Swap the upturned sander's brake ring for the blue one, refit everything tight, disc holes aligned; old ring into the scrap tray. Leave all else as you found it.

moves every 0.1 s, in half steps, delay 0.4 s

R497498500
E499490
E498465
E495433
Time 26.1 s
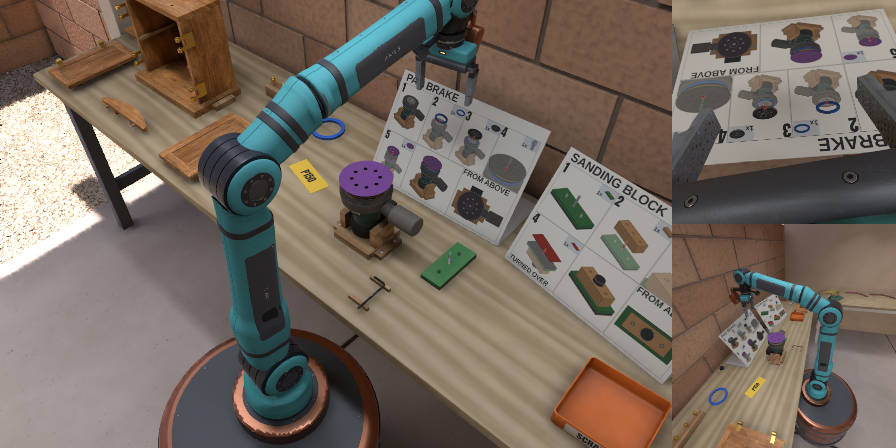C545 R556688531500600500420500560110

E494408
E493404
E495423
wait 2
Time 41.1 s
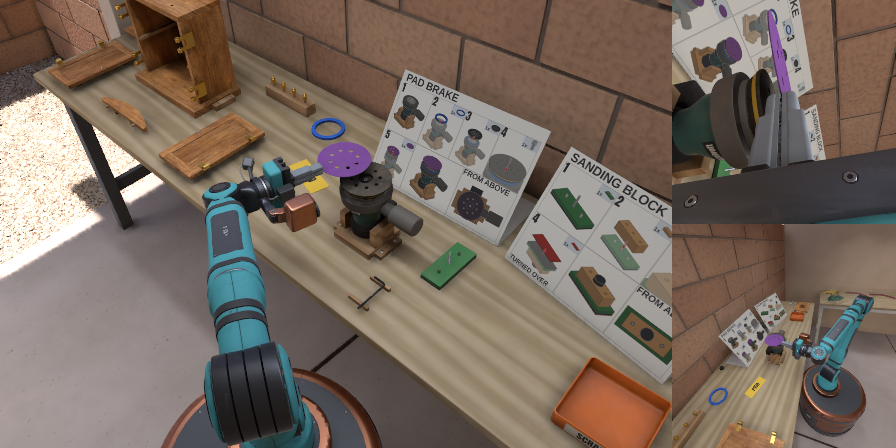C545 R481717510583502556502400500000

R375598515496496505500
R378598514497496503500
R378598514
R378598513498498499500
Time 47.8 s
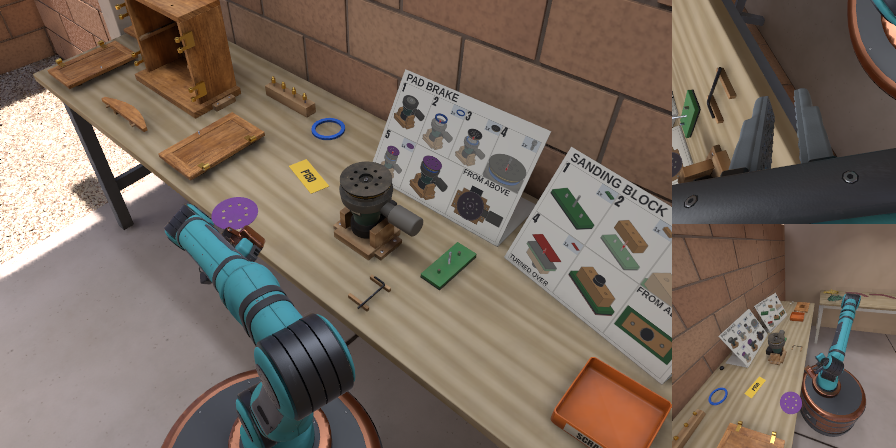C545 R459760450568565467429569490019

R545502503546584490500
R545502504545586488500
R546502507542586487500
R546502507540586486500
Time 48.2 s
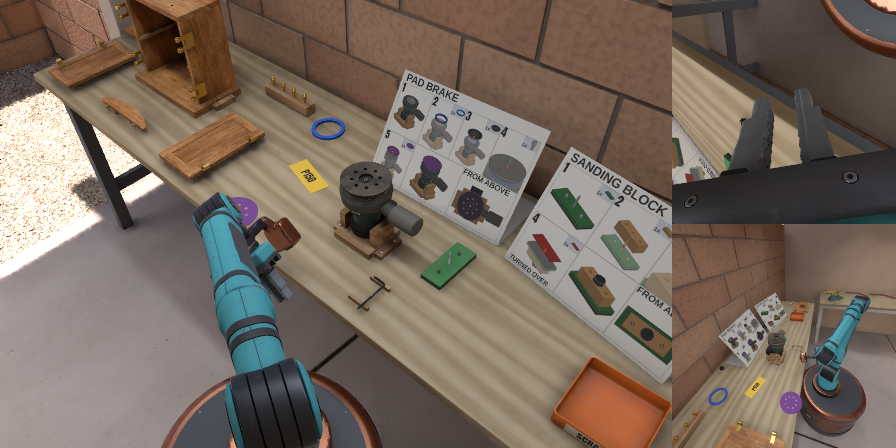C545 R466760448553574458437567540019

R547502507539586485500
R546502508536586484500
R545502509535588484500
R545502509534590484500
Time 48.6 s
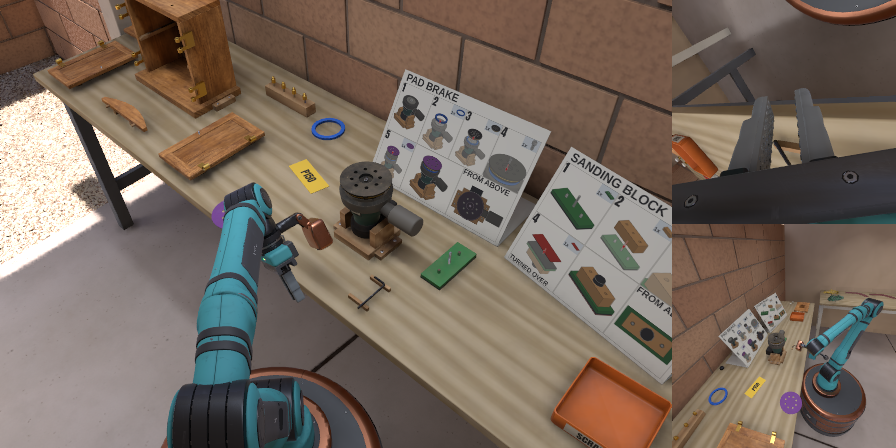C545 R473761448536582455469556577019

R546502509532590483500
R548502509530590483500
R547500511529590483500
R548500510525592483500
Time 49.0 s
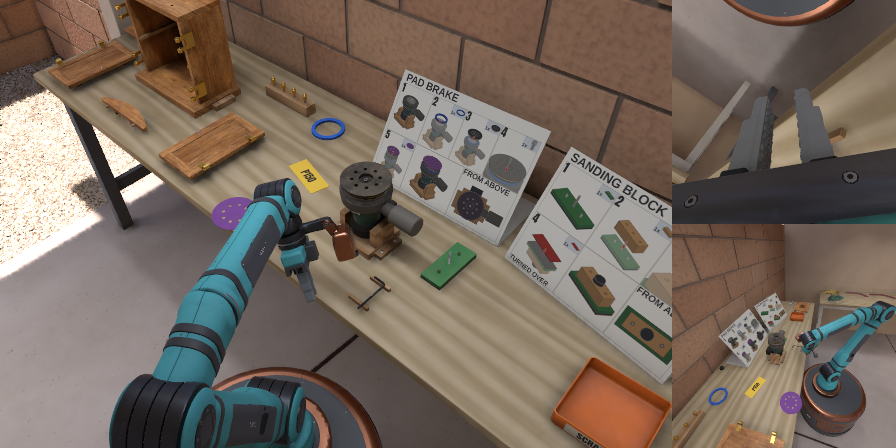C545 R480761449521588458514540591019

R548500511525592483500
R547500509523592485500
R548500509524592485500
R548500510522592485500
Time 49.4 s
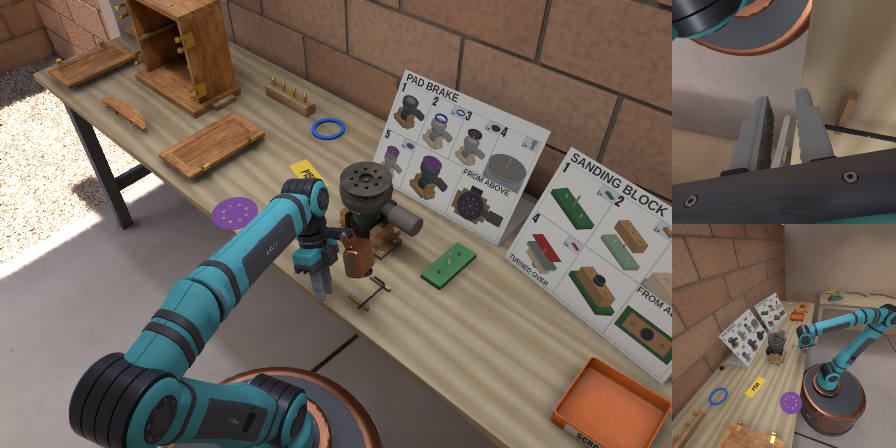C545 R488761451510593465559523577019

R548500510521594485500
R548500511519594487500
R547500510521594488500
R549500509520594487500
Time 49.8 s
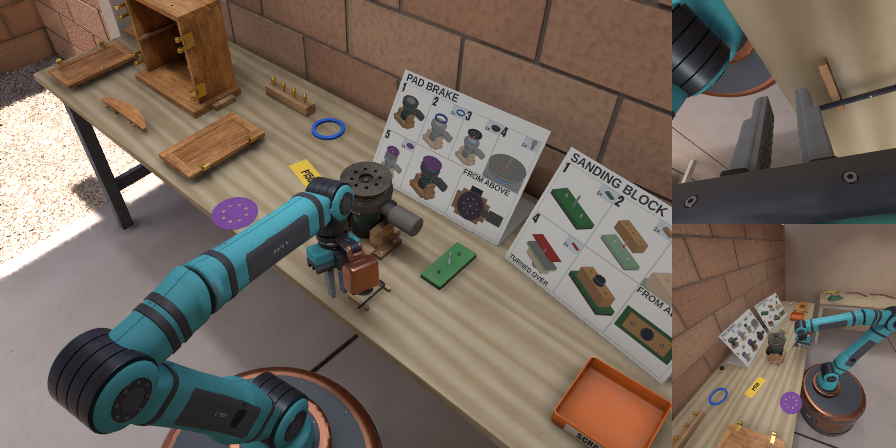C545 R495762452502597474591509541019

R550500508519594489500
R549498510519594488500
R547498509516590490500
R543498508516580492500
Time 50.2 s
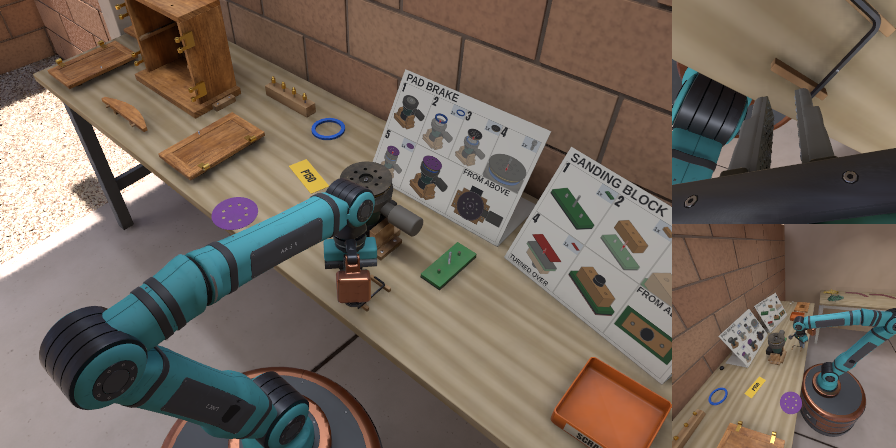C545 R502762454498599485600501492019

R534508505513564494500
R524524504509544496500
R514532502506526498500
R506526500
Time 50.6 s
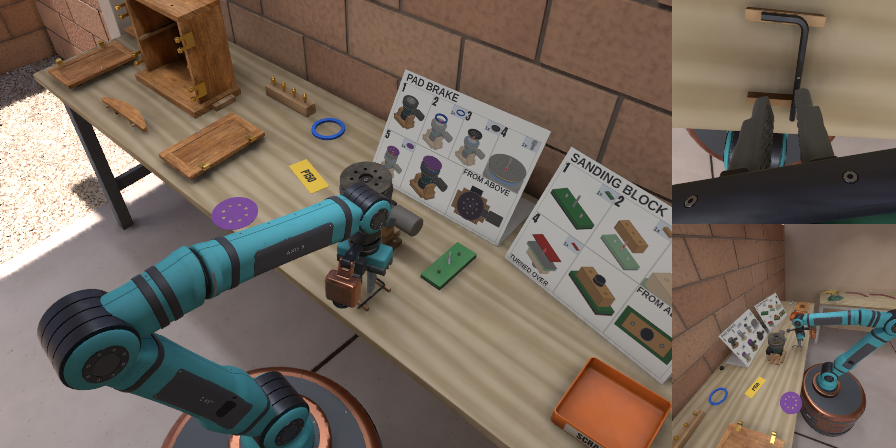C545 R510762455499600496584499446019

hold
hold
hold
hold
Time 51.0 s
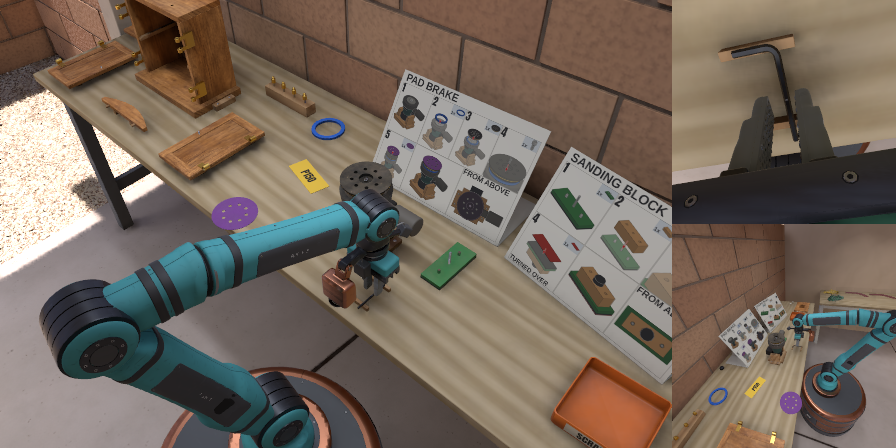C545 R513766456500600500572500430019

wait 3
R500500500
hold
hold
R496506496
R494514491
R494522491
R497524494
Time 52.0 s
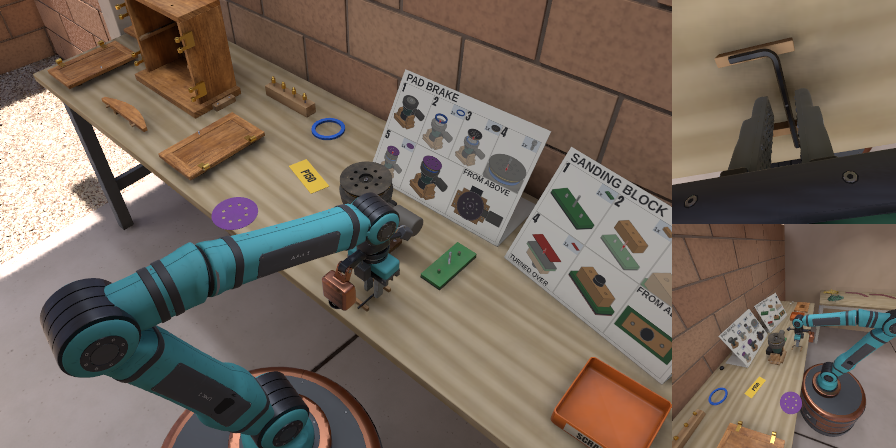C545 R513767456500600500571500430019

R497520497
R499514499
hold
hold
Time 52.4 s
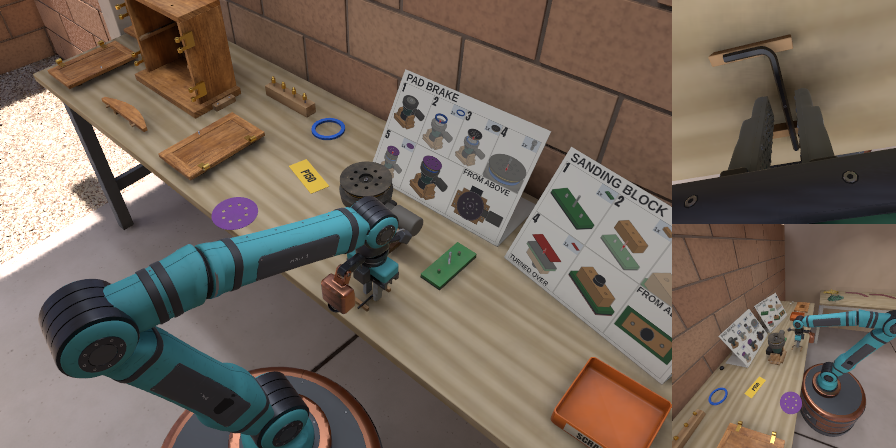C545 R512769455500600500571500430019

hold
R500500500500500500481
hold
hold
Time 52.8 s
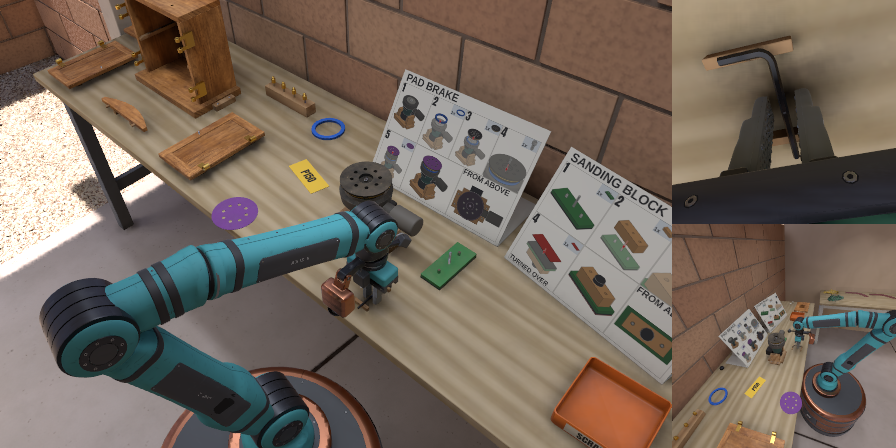C545 R512771455500600500571500430019

hold
hold
hold
R499474499499498499500
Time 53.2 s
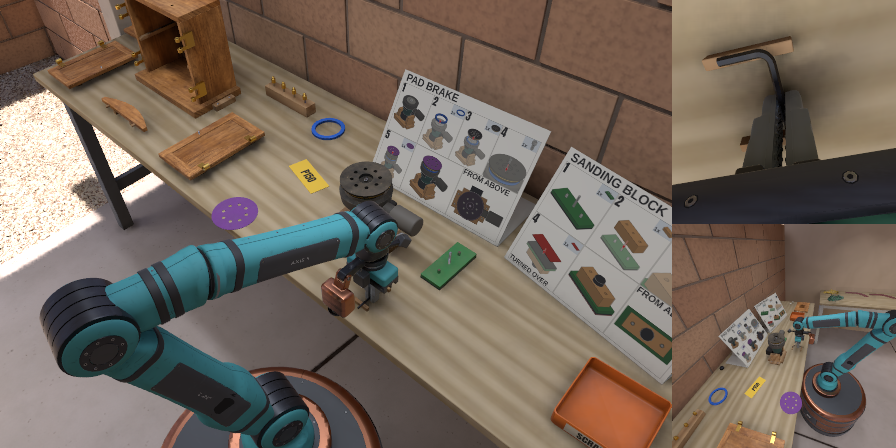C545 R512771455500600500571500430005

R497450497499492499500
R493440496494474497500
R487446496489454497500
R485454495482434495500
R481456495478420495500
R480454494477412494500
R478452493475408495500
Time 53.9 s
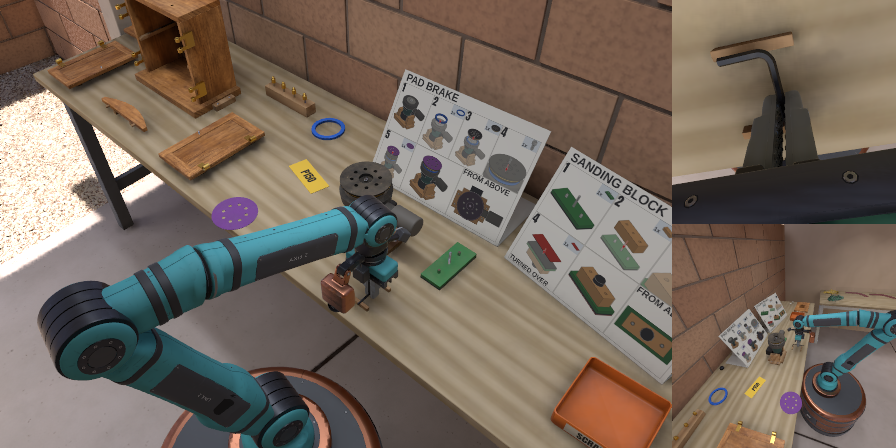C545 R512765455501600499576499435005

R478452493473408495500
R478452495472408496500
R480450496472410497500
R478448495470410497500
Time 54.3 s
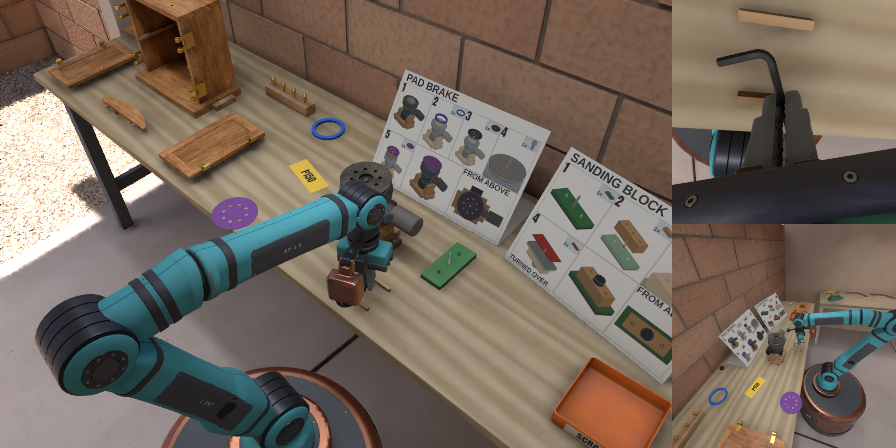C545 R509758454506599489596491472005

R479448494468410497500
R478448496466410496500
R477448497464410497500
R479448496463410496500
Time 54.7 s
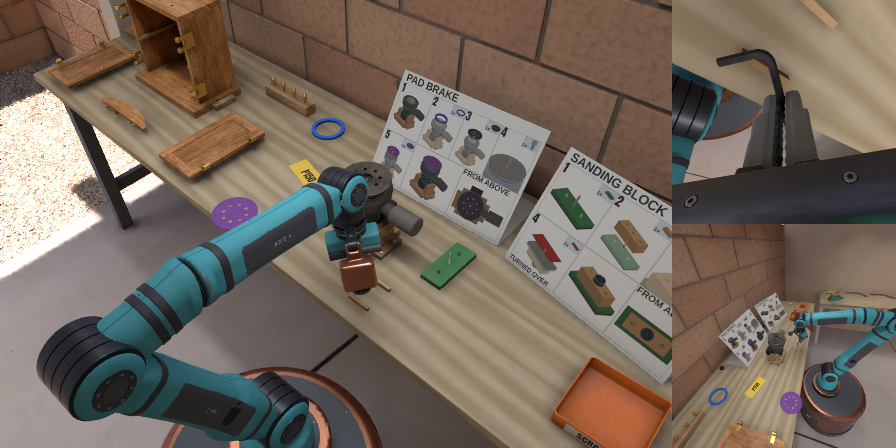C545 R506751454517596480597488523005

R478446498461412497500
R479446498459414495500
R479444499456414496500
R478444499455416494500
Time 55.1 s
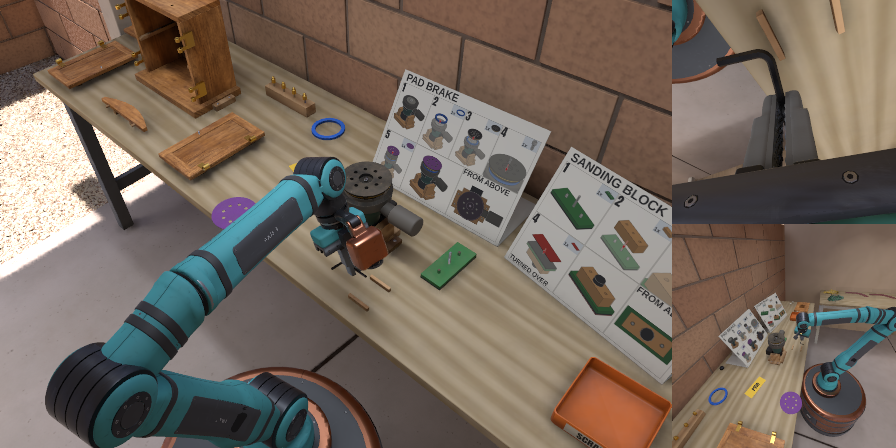C545 R502743453530592473574495567005

R478442499452416495500
R475442502451418493500
R476440503449420492500
R478442506447420491500
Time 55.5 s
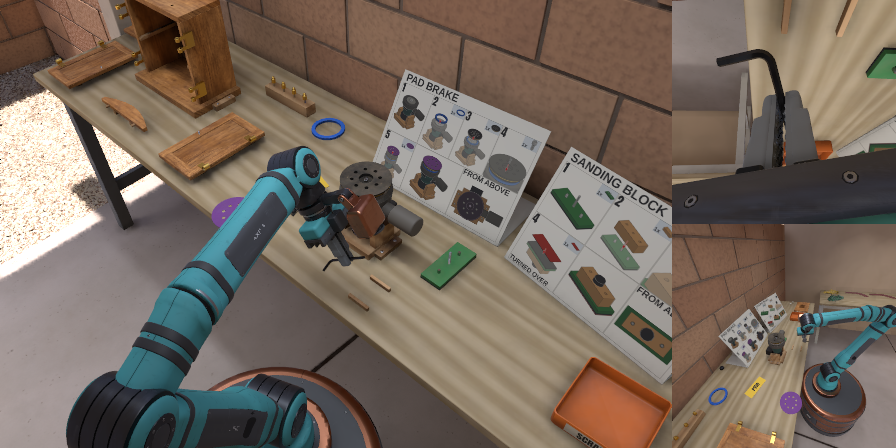C545 R499735453546584471536512593005

R490450520444422490500
R504460537441424487500
R515470553438428484500
R523476563436430483500
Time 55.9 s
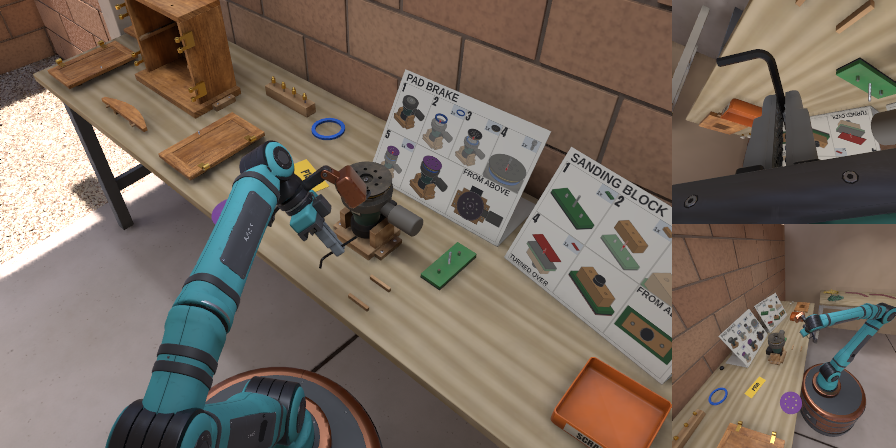C545 R495726453561575474495537593005

R526480567434432481500
R529482569432434480500
R527482569430436479500
R527484568428440478500
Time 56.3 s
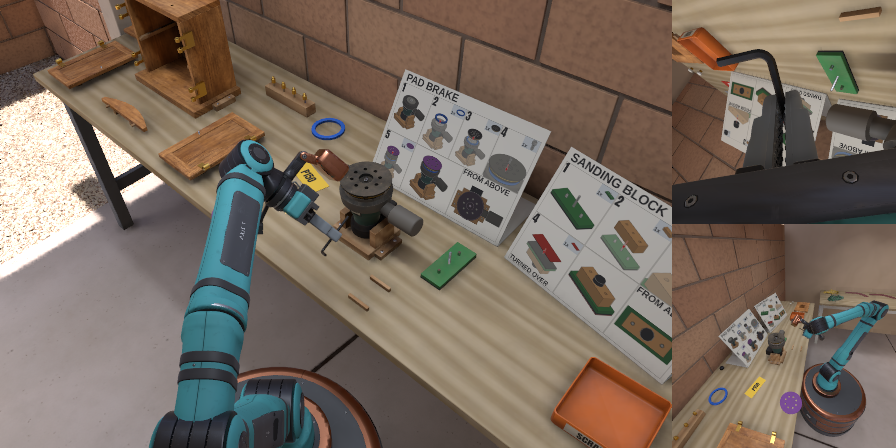C545 R496719458575563480464564568005

R525482568425444476500
R524482566424446474500
R523482565422448472500
R524484564421450471500
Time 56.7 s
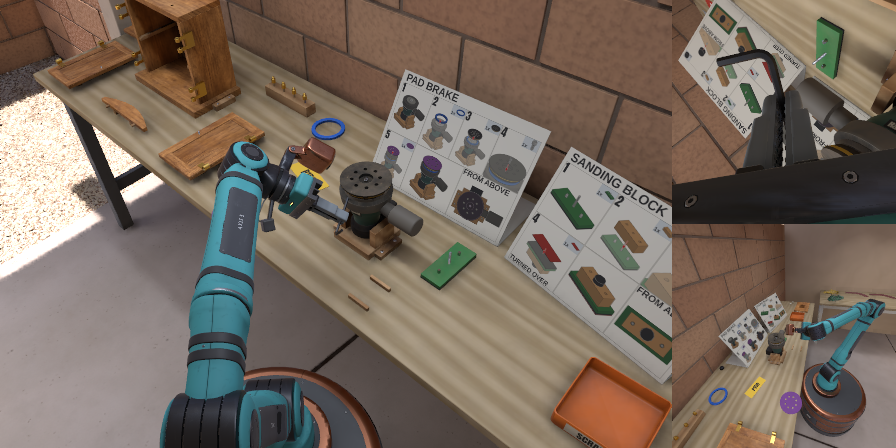C545 R500717469587548489455586525005

R522484563420454471500
R522482563418456470500
R520482565418458468500
R520484563418460466500
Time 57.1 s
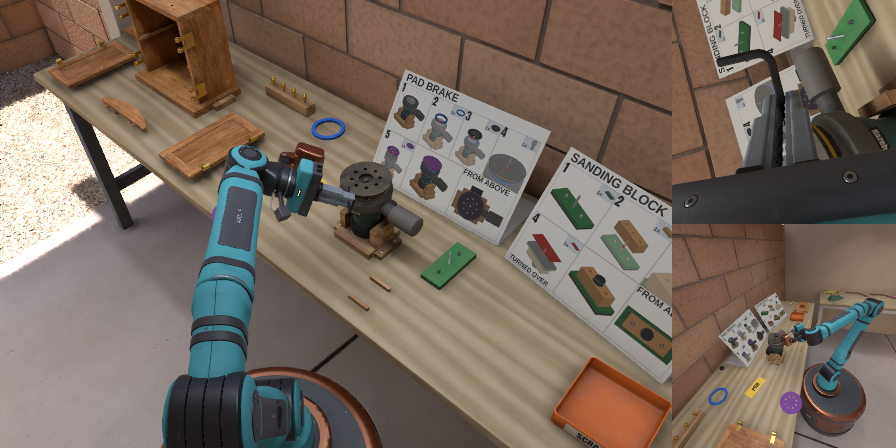C545 R505714479594533498467591476005

R518484562418464465500
R518484561417466464500
R519484560419468462500
R516486560421470462500
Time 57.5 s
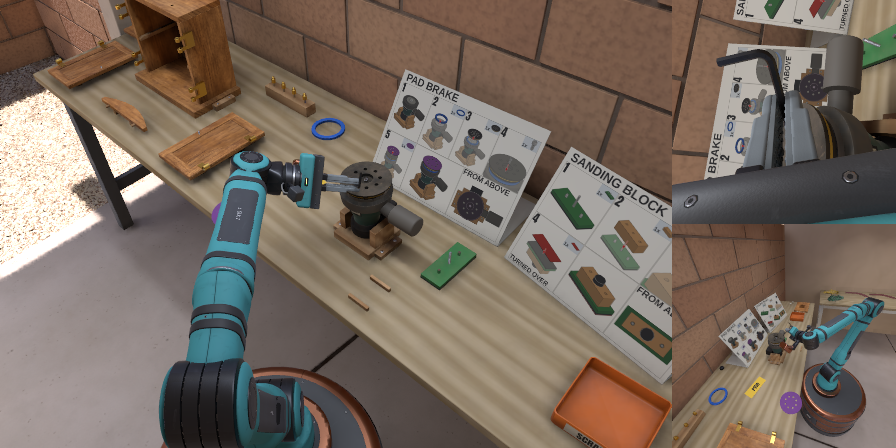C545 R508712489598519509492575434005

R514488553430474467500
R511492543441480471500
R508504531456486478500
R505516518471492485500
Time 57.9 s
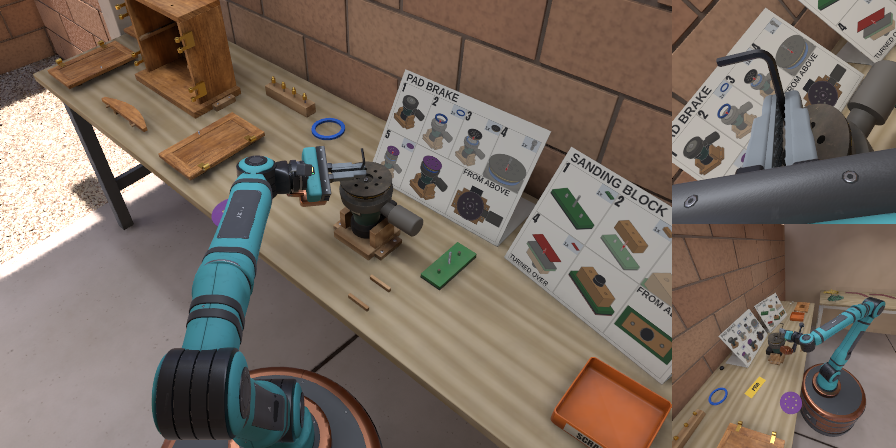C545 R511710499597507522517538409005

R501518509
R499512504495498496500
hold
hold
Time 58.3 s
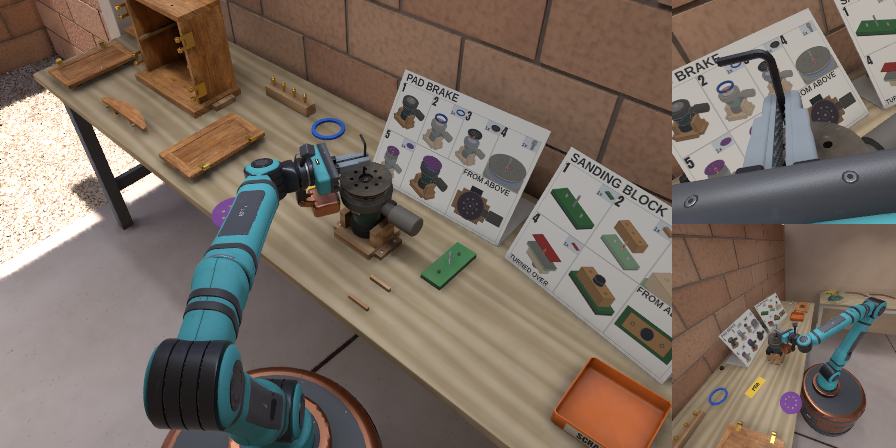C545 R514709505595501531531505405005

hold
hold
R499502497500498500500
R499504497500496500500
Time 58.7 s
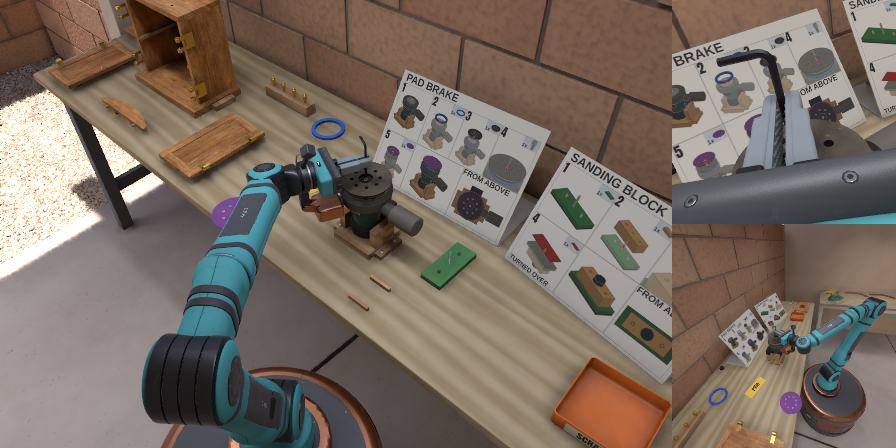C545 R514711506595500532532500405005

R499508497500498500500
R499508497500502500500
R498508499500514500500
R499508497500522500500
R498506499500522500500
hold
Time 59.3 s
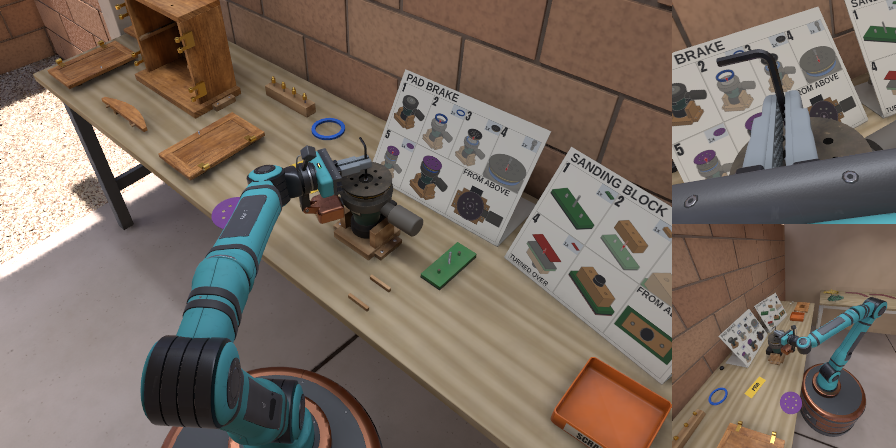C545 R514712506594500533533500406005

hold
hold
hold
R498498500500500500500
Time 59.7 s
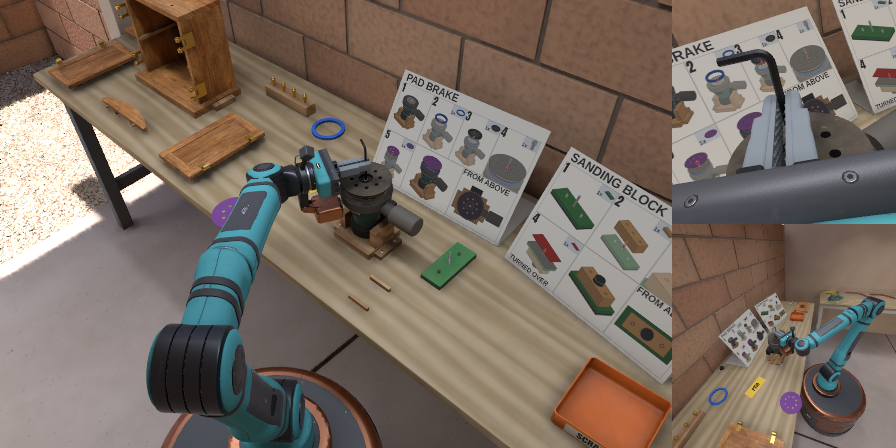C545 R514714506597500524524500403005

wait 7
R498498500500500500527
hold
hold
hold
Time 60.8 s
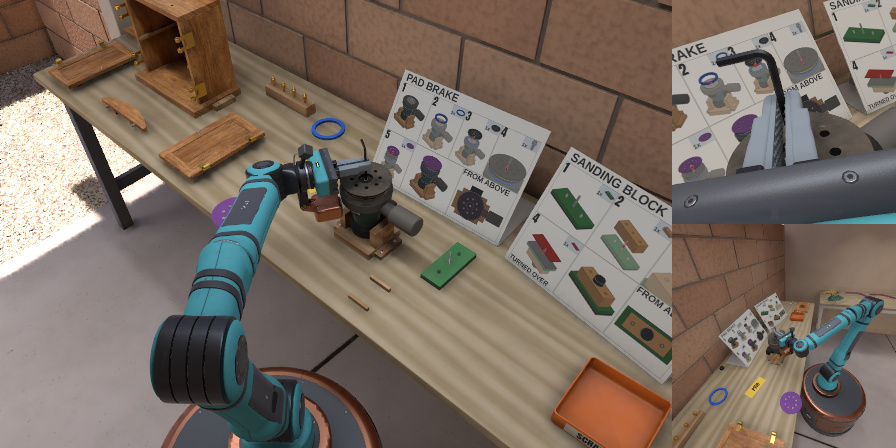C545 R514714506597500522522500403005

R498498498
R485498494502500500500
R461498489
R449492480508508508500
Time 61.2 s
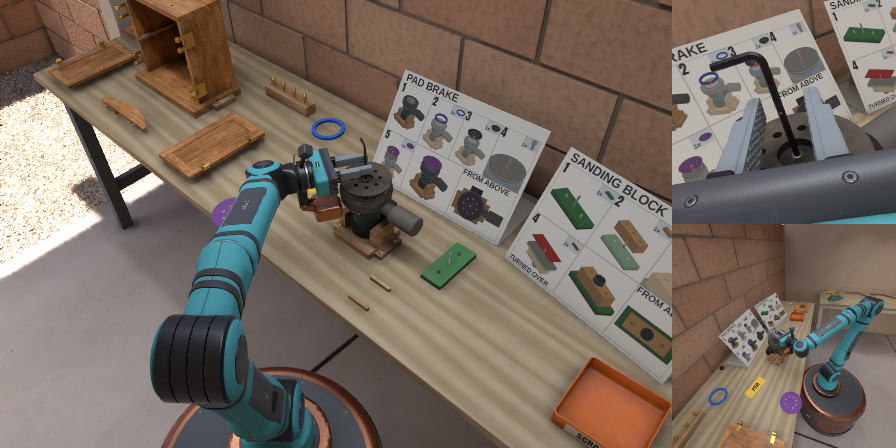C545 R514714506597500522522499403032

R453484473516520518500
R468472468528534531500
R483462464535546541500
R490456462539554550500
R489454461542558556500
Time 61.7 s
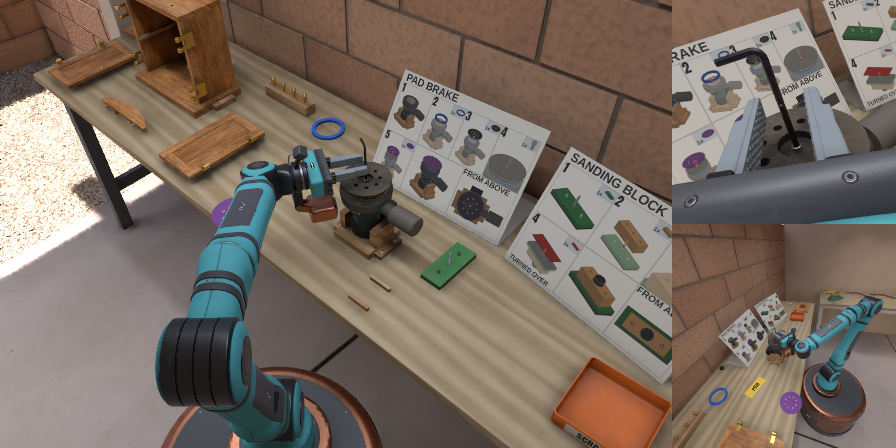C545 R509713505598501521521502402032

R488452460542558558500
R486450459540558559500
R487452464538558560500
R487454473536556562500
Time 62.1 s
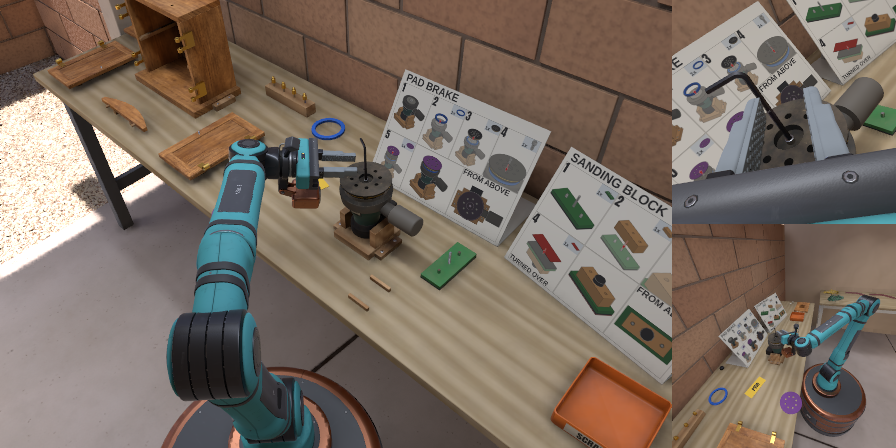C545 R506708499598521500496521402032

R496464491536556563500
R505476513537554564500
R515486534537554565500
R522492548539552564496
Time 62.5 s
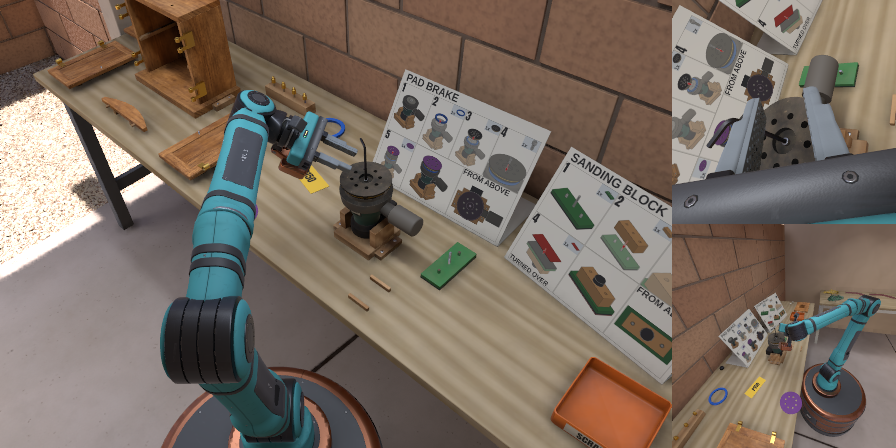C545 R504701494583552480458533416032

R524492554540552560500
R524492555542552558496
R523490551538548553500
R522492546535542546495
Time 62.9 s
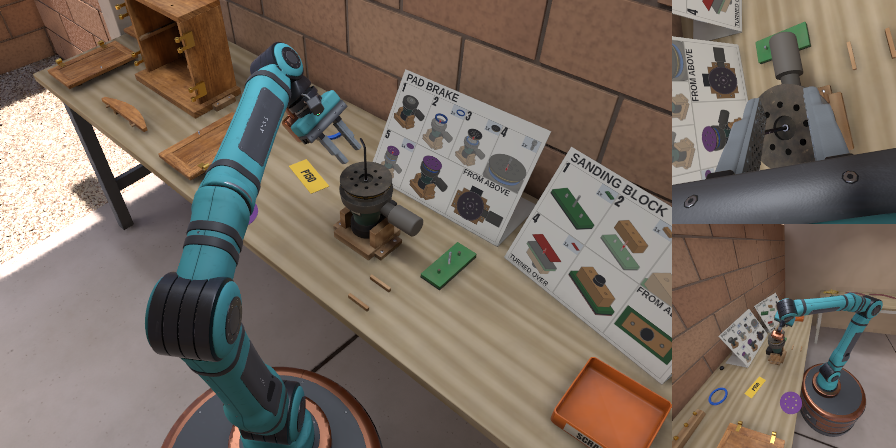C545 R505698496552581473426527439032

R516500536527532536500
R512512523520522523500
R505516512511512513500
R501514504
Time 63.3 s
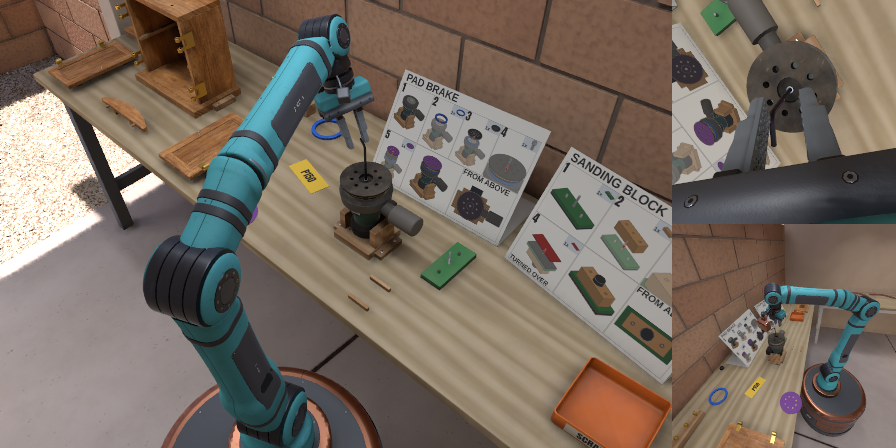C545 R508697504517597482406511467020

R500506500
hold
hold
hold
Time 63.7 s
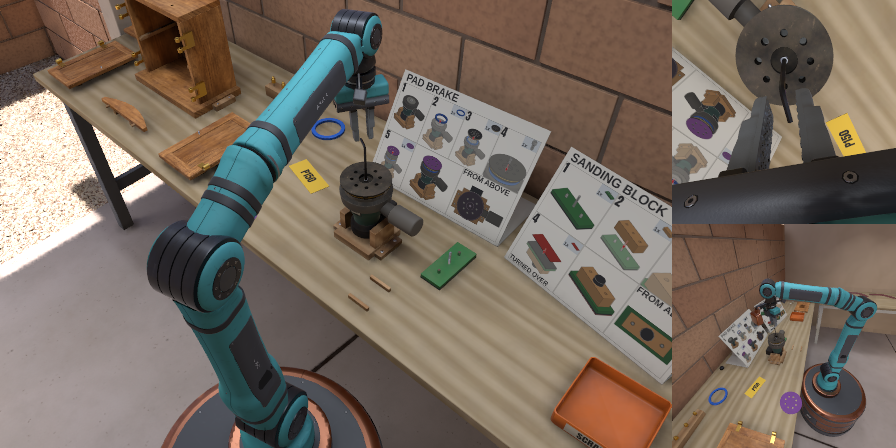C545 R511698508502600491402500479020

hold
R499518496502496500500
R499538494502494500500
R499558494
R499564494500496500500
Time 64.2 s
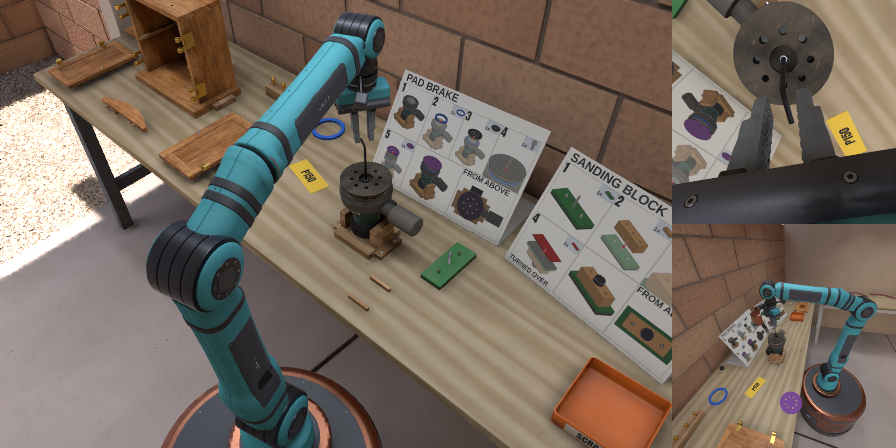C545 R511699508502600492402500479020

R499564494
R499558494
R499540494
hold
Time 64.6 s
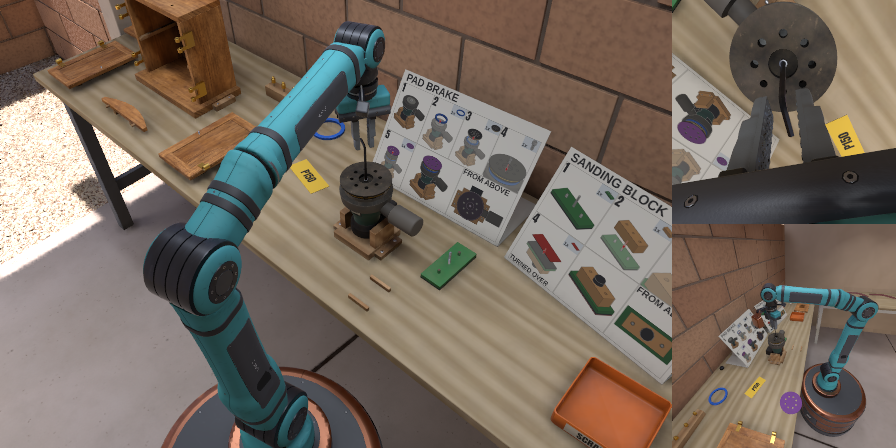C545 R511706508502600493403500477020

hold
R499500498500500500480
hold
hold
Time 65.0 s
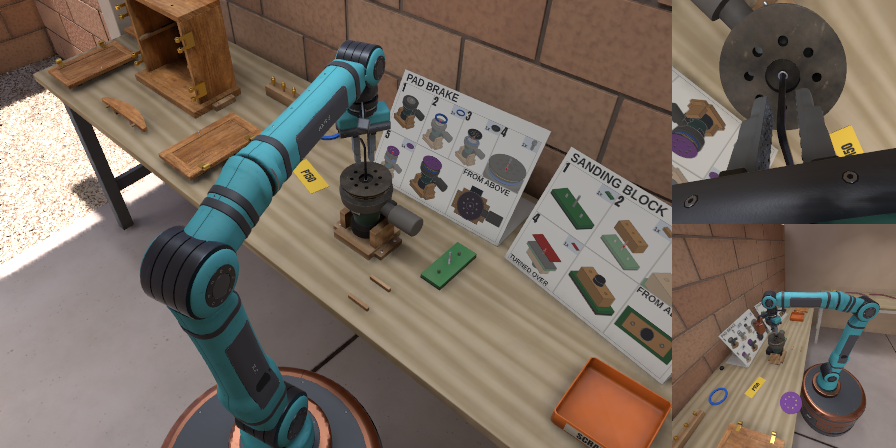C545 R511714507502600492403500476020

hold
hold
hold
R501498496510500502500
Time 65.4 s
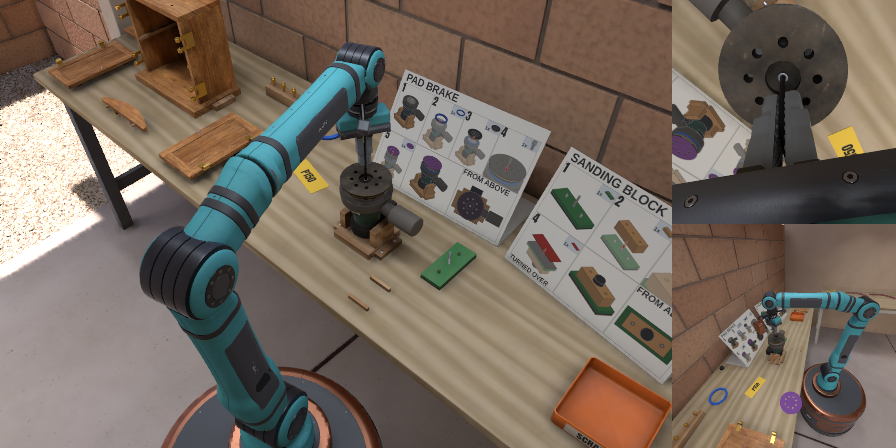C545 R511714507502600492403500476005

R500498492516492504500
R500498492517460506500
R498498493511420505500
R497498495504388501500
R495498496500374500500
R496498495500368500500
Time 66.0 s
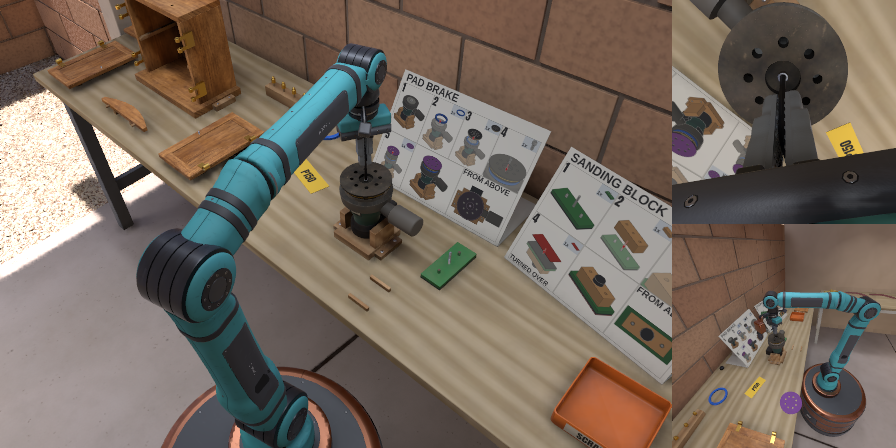C545 R511714507500600498404500472005

R497498495500372500500
R498498494500392500500
R498498496500418500500
R499498496500440500500
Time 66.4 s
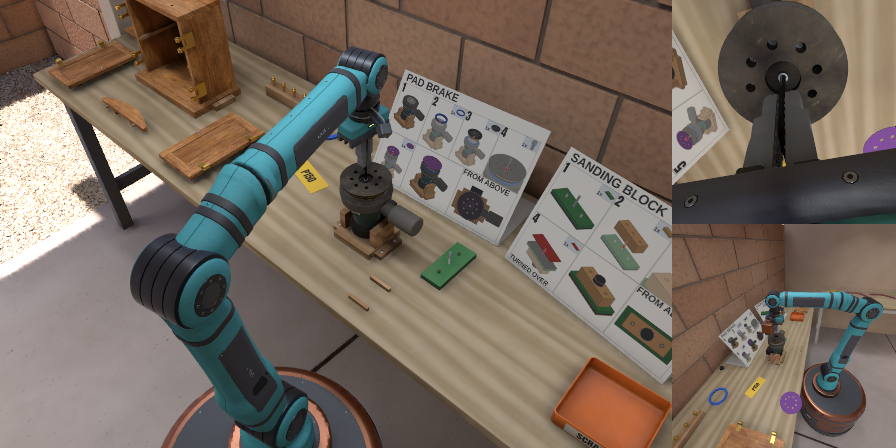C545 R510714506500600500438500421005

R500498498500452500500
R500498498500456500500
R500498498500452498500
R500498496500430498500
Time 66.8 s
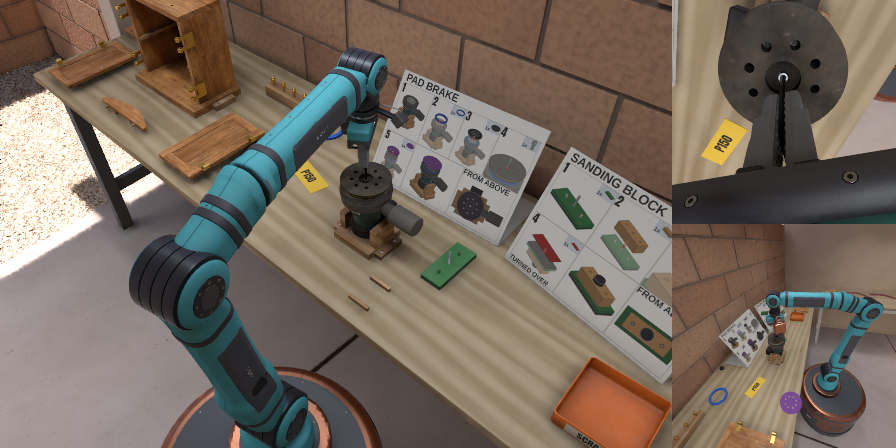C545 R510714506500600500485500401005

R500498496502402498500
R501498494502382500500
R501498496500378500500
R502498496501408498500
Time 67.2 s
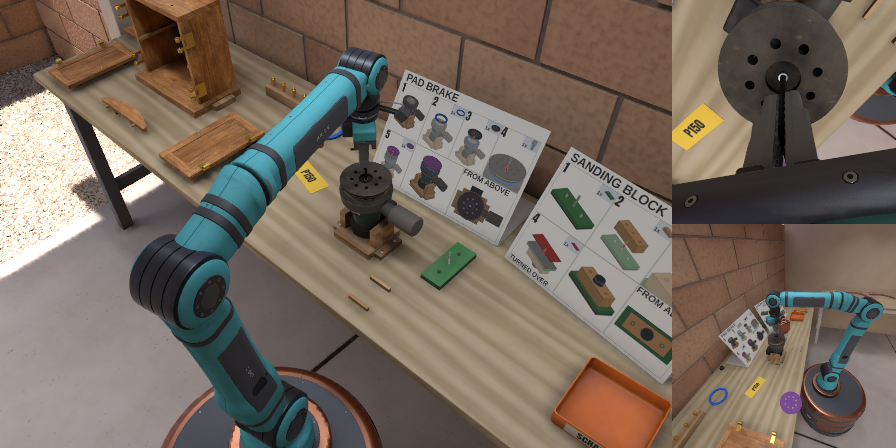C545 R510714505500600500512500401005

R501498498501446498500
R501498499501478499500
hold
R500498500
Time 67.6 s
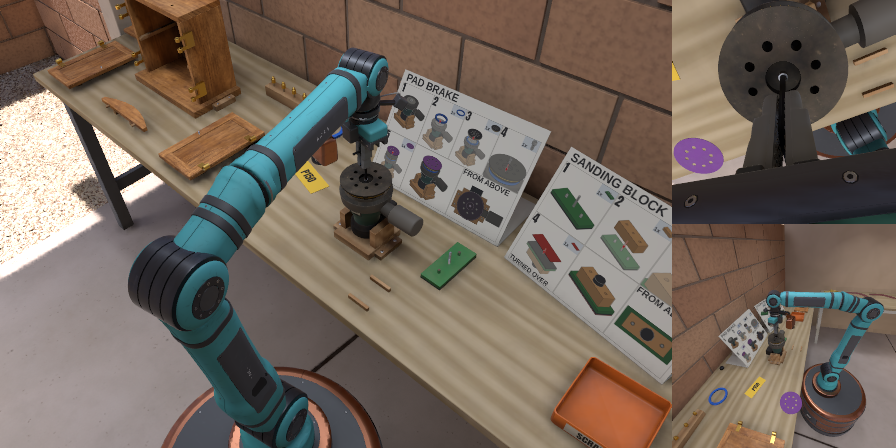C545 R510714505499600500567500425005

hold
hold
R499492499
R499486499501508499500
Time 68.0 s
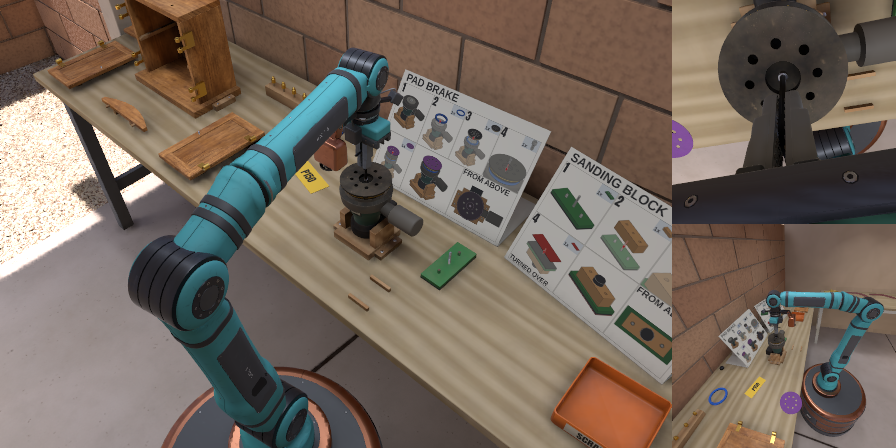C545 R511714505500600500574500433005

R500484497501546499500
R500488497501590499500
R503494497500626500500
R502498497500644500500
R504498497502650501500
R503498497502652501500
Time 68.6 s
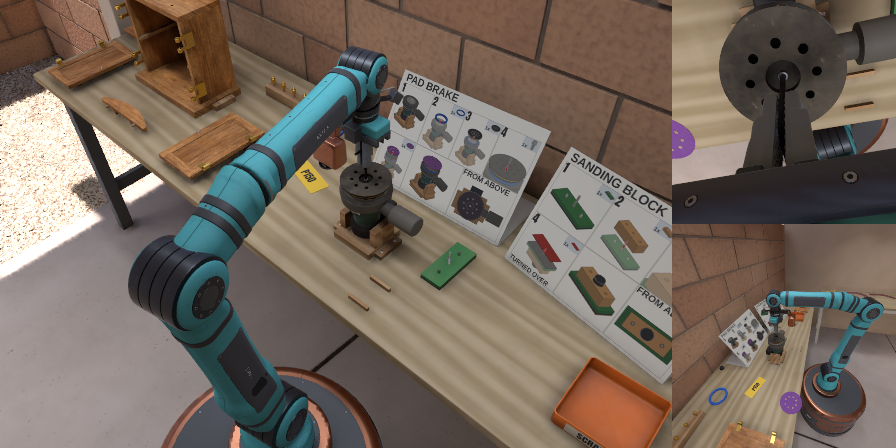C545 R511712505500600500567500425005

R502498496502652500500
R500498498500652500500
R499498498500652500500
R499498498500652500500
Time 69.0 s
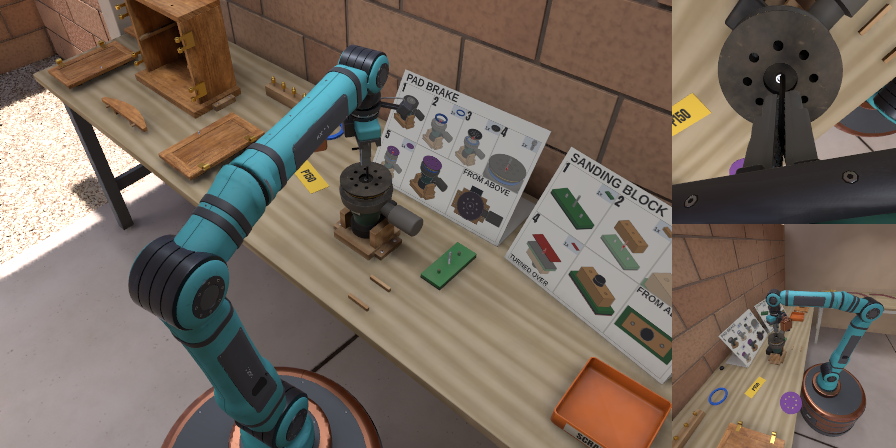C545 R511712505500600500497500400005

R499498499500650500500
R498498499500650500500
R498498499500652500500
R498498498500652498500
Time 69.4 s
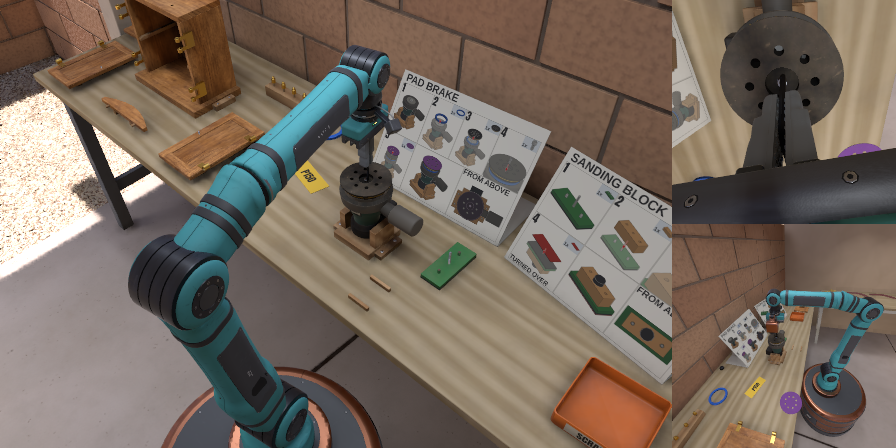C545 R512712504500600500425500433005

R498498498500652498500
R498498498500652498500
R499498498500652500500
R499498498500652500500
